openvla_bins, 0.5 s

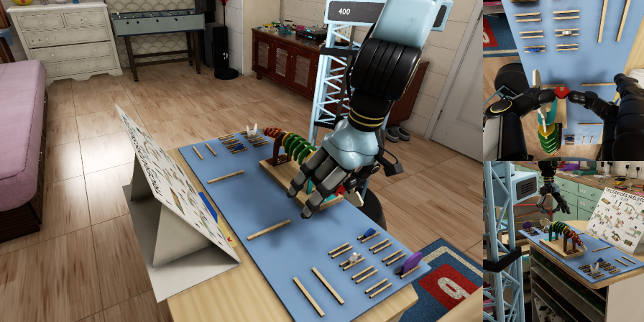R 213 63 644, -5 75 65, -93 21 -31, 20, tips 0 -25 158, 30 98 175, 0 18 160, -30 98 175. Base. Camera 1348, -1 -83 -56

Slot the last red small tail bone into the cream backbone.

99 69 187 127 129 127 9 128 128 128 128 126 128 128 128 128 128 126 128 128 128 128
